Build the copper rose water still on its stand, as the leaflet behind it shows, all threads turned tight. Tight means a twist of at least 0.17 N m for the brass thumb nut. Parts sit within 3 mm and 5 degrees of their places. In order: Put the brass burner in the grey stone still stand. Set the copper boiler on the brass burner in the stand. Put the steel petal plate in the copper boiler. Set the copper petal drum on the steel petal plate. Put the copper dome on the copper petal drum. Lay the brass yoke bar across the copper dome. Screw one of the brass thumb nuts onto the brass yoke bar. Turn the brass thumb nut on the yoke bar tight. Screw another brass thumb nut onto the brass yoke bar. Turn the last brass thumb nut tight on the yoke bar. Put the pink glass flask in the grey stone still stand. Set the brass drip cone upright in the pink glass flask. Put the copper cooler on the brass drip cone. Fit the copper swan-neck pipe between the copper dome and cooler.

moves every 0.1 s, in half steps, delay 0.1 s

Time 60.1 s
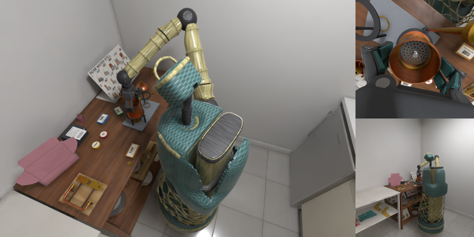C551 R421728458500600500487500401109e512617516

R501494498500498500500
R500470500500494500500
R499442502500488500500e527496502
R500420515500480500500e540502512
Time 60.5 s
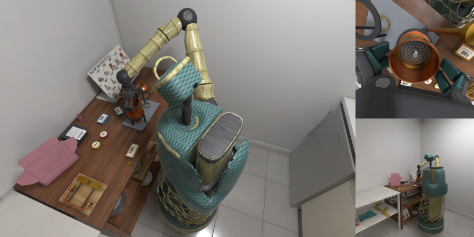C551 R421726458500600500489500401112e514616516

R500412532500470500460e548510519
R498432553500464500460e544522530
R498466568501462498460e536536540
R499500584501462498460e531548547
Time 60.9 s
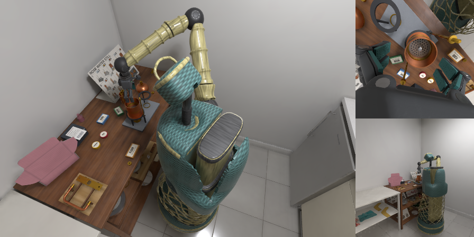C551 R422709465499600500509500400100e523618520

R500522592500460500482e528556548
R499534599500460500500e527560550
R498542601500460500500e524562546
R498546603500462500500e524560542
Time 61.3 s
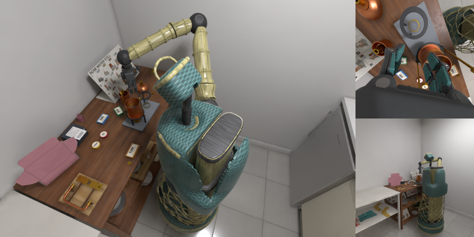C551 R422712484500600499538500408058e530630531

R500546601503462499500e524558538
R500544601502460501500e523556535
R498546601502460501500e522554530
R498546603502462501500e519550527
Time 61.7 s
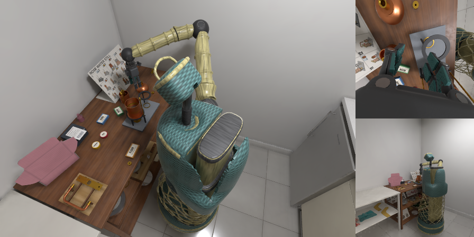C551 R422722509500600499566499425058e537646541

R500546603502462501500e516550524
R498544601502462501500e513544520
R499542594502462501500e510542519
R499534577502470501500e505534515
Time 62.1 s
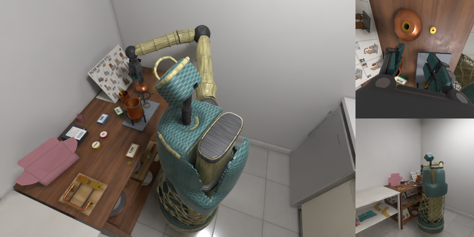C551 R422732531500600499585499447058e540656546

R499524556502478501500
R499514534502486501500
R499508519502492501500
R498506510502496501500
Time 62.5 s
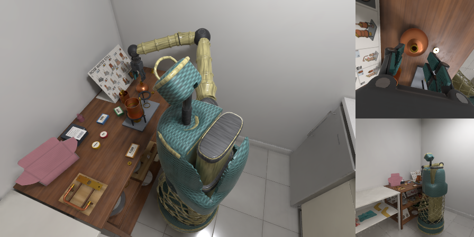C551 R422737542500600499592500460058e540660547

R500502506
R499500502500498500500
hold
hold
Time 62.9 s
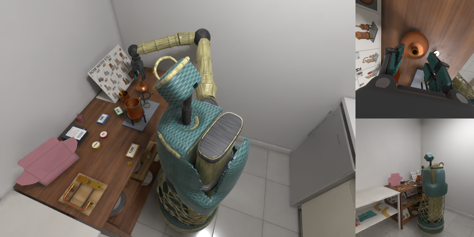C551 R422738544500600500593500462058e540660547

hold
R500522500500500500490
R500546500
R500554500
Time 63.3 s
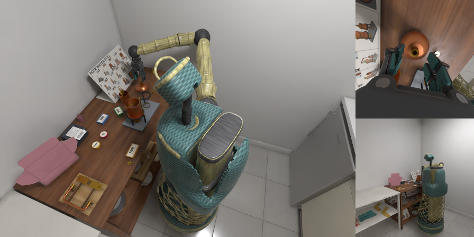C551 R422741544500600500593500462053e540661547

R500544500e495520507
R501530498e498516506
R501520498e499510504
R499510497e499504502
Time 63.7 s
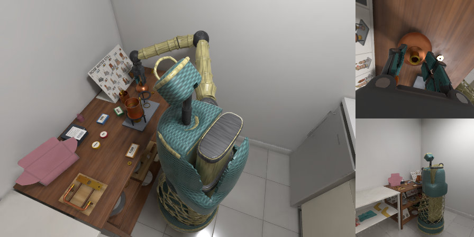C551 R422750544500600500593500462048e539664549

R500506500e499504502
R500502500
hold
R499500497502500501460
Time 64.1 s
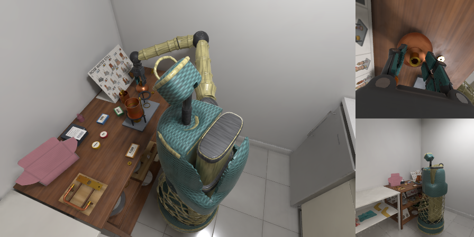C551 R422751544500600500593500462048e538665549

R501500498502500501460
R500498500500500500460
R500498500500500500466
hold
